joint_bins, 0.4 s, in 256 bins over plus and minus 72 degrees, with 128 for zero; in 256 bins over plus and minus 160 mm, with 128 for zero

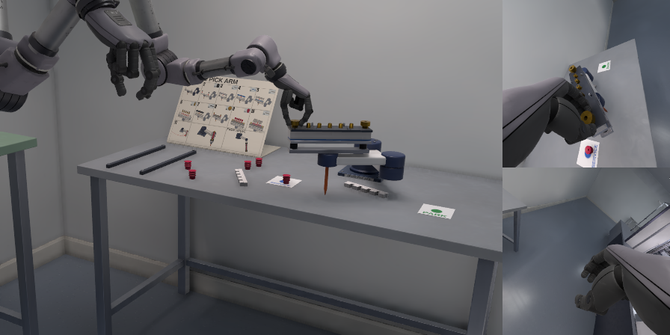R joints 13 17 128 15 -102 11, 480 -321 408, 0 1 -100, 100 -1 0, 32, tips 15 23 124, 23 71 125, 5 71 125, -11 40 66, -27 37 59. L joints 4 12 99 -10 -74 38, 490 399 232, -1 0 -100, -81 -58 1, 20, tips 15 -29 124, 22 -64 125, 5 -64 125, -11 -40 60, -27 -38 55. Torso joints 634. Base. Camera 1105 -1107 564, -43 86 -28, 89 45 3

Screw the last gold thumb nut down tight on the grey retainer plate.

128 128 128 128 128 128 86 128 128 128 128 128 128 128 128 128 128 128 128 128 128 128 123 156 132 200 143 55 12 128 128 128 128 128 128 128 128 128 128 127 126 128 127 126 128 128 128 128
